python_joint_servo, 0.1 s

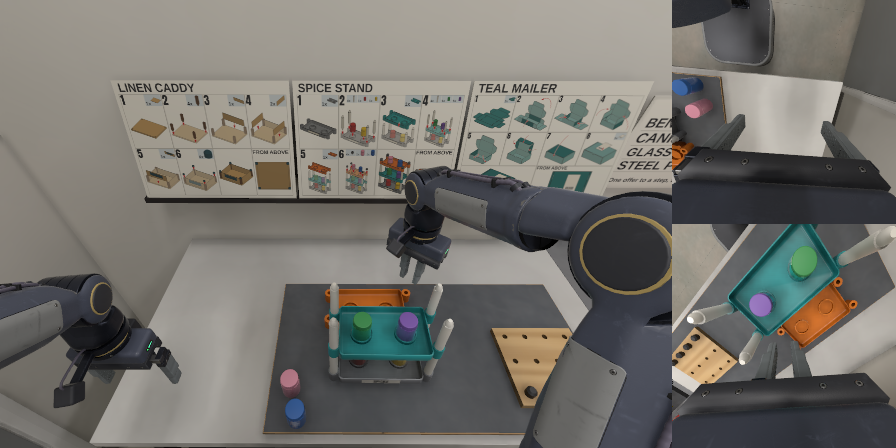R joints -18 30 -8 88 -17 67 56, 494 -160 261, 0 0 -100, 61 80 0, 19. L joints -9 -1 -30 124 -25 52 -7, 298 348 217, 0 0 -100, 0 100 0, 110. Torso joints 585. Base. Head 0 41. Camera 56 1 787, 75 0 -66, 0 -100 0
right.servo_j([-0.314, 0.527, -0.133, 1.541, -0.302, 1.169, 0.979])
right.gripper.move(0.019)
left.servo_j([-0.156, -0.023, -0.527, 2.167, -0.433, 0.909, -0.117])
left.gripper.move(0.110)
torso.move(0.585)
base.move(0.000, 0.000, 0.000)
head.move(0.001, 0.716)

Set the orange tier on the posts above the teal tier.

right.servo_j([-0.325, 0.649, -0.167, 1.462, -0.275, 1.115, 1.136])
left.servo_j([-0.156, -0.023, -0.527, 2.167, -0.432, 0.910, -0.118])
head.move(-0.002, 0.717)
